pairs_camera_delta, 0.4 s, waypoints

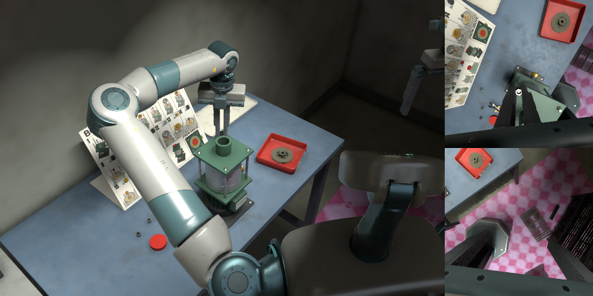R 548 -108 1080, 0 72 70, 99 -10 10, 128. L -2 -49 1238, 0 72 69, 99 8 -8, 12. Base. Camera 1088, 0 -72 -69

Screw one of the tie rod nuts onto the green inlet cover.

R: position x=+0 y=+0 z=+0 | L: position x=+0 y=+0 z=+0 rotation rx=-0.1 ry=+48.2 rz=+46.2 grip=-12 | base forward=+0 left=+0 turn_left=+0.0
